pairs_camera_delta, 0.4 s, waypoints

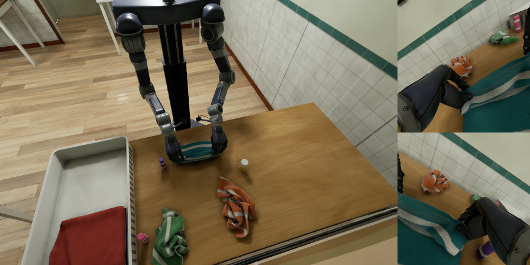R -93 145 961, 27 80 54, 23 49 -84, 1, tips 18 32 124, 22 50 125, 2 47 125, -13 47 121, -28 49 109. L 92 110 997, -6 87 48, -23 -48 84, 7, tips 20 -28 124, 22 -50 126, 9 -51 128, -13 -48 122, -28 -49 109. Base. Camera 1733, -1 -59 -80

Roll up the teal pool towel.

R: position x=-7 y=-17 z=+13 rotation rx=-6.2 ry=+1.2 rz=-0.8 grip=-1 thumb thumb_x=+1 thumb_y=+30 thumb_z=-13 index index_x=-3 index_y=-19 index_z=-9 middle middle_x=+2 middle_y=-8 middle_z=-4 little little_x=+0 little_y=+0 little_z=+0 | L: position x=-6 y=-14 z=+13 rotation rx=-6.0 ry=+1.2 rz=-0.9 grip=-7 thumb thumb_x=-1 thumb_y=-33 thumb_z=-13 index index_x=-3 index_y=+20 index_z=-9 middle middle_x=-4 middle_y=+14 middle_z=-8 ring ring_x=+0 ring_y=+1 ring_z=+0 little little_x=+0 little_y=-1 little_z=+0 | base forward=+0 left=+0 turn_left=+0.0
